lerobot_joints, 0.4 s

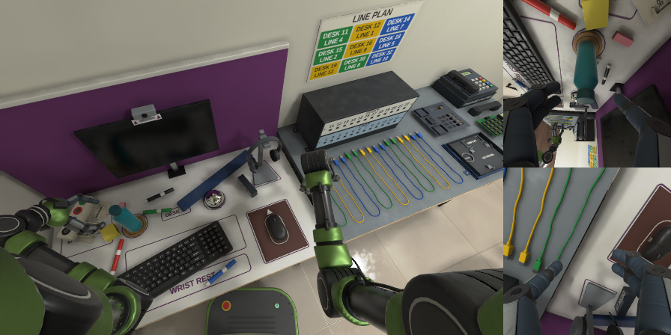R joints -4 5 98 -26 -72 -139, 551 -235 886, 0 -1 -100, -81 59 -1, 72, tips 0 -45 145, 12 44 147, -12 44 147. L joints 64 7 100 49 -85 160, 394 522 950, 28 -49 -83, 89 44 5, 77, tips 0 48 145, 12 -47 146, -12 -47 146. Torso joints 697. Base. Head 0 57. Camera 103 1 1689, 54 0 -84, 0 -100 0
{"right_j1.pos": -3.9, "right_j2.pos": 5.1, "right_j3.pos": 97.9, "right_j4.pos": -26.2, "right_j5.pos": -72.0, "right_j6.pos": -138.6, "right_grip.pos": 57, "right_thumb_x.pos": 0.0, "right_thumb_y.pos": -45.2, "right_thumb_z.pos": 145.3, "right_index_x.pos": 11.5, "right_index_y.pos": 44.4, "right_index_z.pos": 146.8, "right_middle_x.pos": -11.5, "right_middle_y.pos": 43.9, "right_middle_z.pos": 146.7, "left_j1.pos": 63.8, "left_j2.pos": 6.9, "left_j3.pos": 99.6, "left_j4.pos": 49.0, "left_j5.pos": -84.9, "left_j6.pos": 159.9, "left_grip.pos": 61, "left_thumb_x.pos": 0.0, "left_thumb_y.pos": 47.7, "left_thumb_z.pos": 145.1, "left_index_x.pos": 11.5, "left_index_y.pos": -46.7, "left_index_z.pos": 146.4, "left_middle_x.pos": -11.5, "left_middle_y.pos": -46.6, "left_middle_z.pos": 146.4, "t1.pos": 696.9, "forward.pos": 0.0, "left.pos": 0.0, "turn_left.pos": 0.0, "pan.pos": 0.0, "tilt.pos": 57.1}

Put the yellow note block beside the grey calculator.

{"right_j1.pos": -3.9, "right_j2.pos": 5.1, "right_j3.pos": 97.8, "right_j4.pos": -26.3, "right_j5.pos": -71.9, "right_j6.pos": -138.6, "right_grip.pos": 58, "right_thumb_x.pos": 0.0, "right_thumb_y.pos": -45.9, "right_thumb_z.pos": 145.3, "right_index_x.pos": 11.5, "right_index_y.pos": 44.8, "right_index_z.pos": 146.8, "right_middle_x.pos": -11.5, "right_middle_y.pos": 44.3, "right_middle_z.pos": 146.7, "left_j1.pos": 73.1, "left_j2.pos": 11.7, "left_j3.pos": 73.5, "left_j4.pos": 53.9, "left_j5.pos": -70.2, "left_j6.pos": 150.5, "left_grip.pos": 61, "left_thumb_x.pos": 0.0, "left_thumb_y.pos": 47.9, "left_thumb_z.pos": 145.1, "left_index_x.pos": 11.5, "left_index_y.pos": -46.4, "left_index_z.pos": 146.4, "left_middle_x.pos": -11.5, "left_middle_y.pos": -46.4, "left_middle_z.pos": 146.4, "t1.pos": 696.9, "forward.pos": 0.1, "left.pos": 0.0, "turn_left.pos": 0.0, "pan.pos": 0.1, "tilt.pos": 57.0}
